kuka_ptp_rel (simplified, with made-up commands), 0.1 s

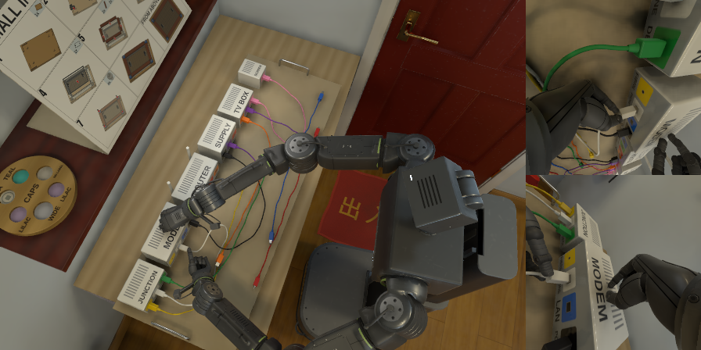R joints 75 1 -86 45 54 -31 9, 717 63 105, 37 -2 -93, 68 68 26, 0, tips 10 32 102, 13 50 105, 5 37 62, -8 34 55, -18 33 50. L joints 49 36 -61 71 95 -38 135, 645 111 51, 56 -83 -1, 3 1 100, 0, tips 12 -33 104, 14 -47 105, 5 -36 59, -8 -34 53, -18 -33 47. Torso joints 730. Base. Camera 383 402 1397, 6 -41 -91, -98 -22 3

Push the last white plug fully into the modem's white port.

R: PTP_REL {A1 -0.07, A2 -0.28, A3 0.04, A4 -0.64, A5 0.45, A6 0.21, A7 -0.60}
R: GRIP(28.2)
R: SET_thumb({thumb_x 0.9, thumb_y 1.3, thumb_z 0.2})
L: PTP_REL {A1 0.19, A2 -0.37, A3 0.11, A4 -0.65, A5 0.16, A6 -0.24, A7 -0.34}
L: SET_middle({middle_x 0.0, middle_y 0.0, middle_z -1.4})
